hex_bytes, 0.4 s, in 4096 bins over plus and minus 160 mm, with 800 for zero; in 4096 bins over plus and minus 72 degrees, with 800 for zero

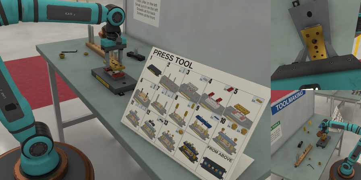R -89 452 1095, 0 100 0, -83 0 -55, 56. Base. Camera 1418, 1 48 88, 100 -3 0

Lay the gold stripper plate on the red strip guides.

7FF80086380080080097E800800800
